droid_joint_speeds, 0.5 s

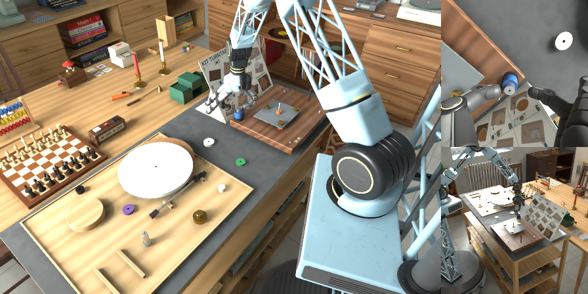R joints 35 41 -14 102 15 37 -82, 525 -485 929, 0 -1 -100, 92 40 0, 49, tips 0 -37 159, 30 124 157, 0 35 161, -30 125 157. Torso joints 557. Base. Camera 223 590 1709, 25 -70 -67, -95 -32 -1

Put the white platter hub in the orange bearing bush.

[-0.43, 0.06, -0.10, 0.15, 0.28, -0.18, 0.70, 0.67, 0.000, 0.000, 0.000, 0.000, 0.000, 0.000, 0.000, 0.000, 0.000, 0.000, 0.000, 0.000, 0.001, 0.000, 0.000, 0.000]
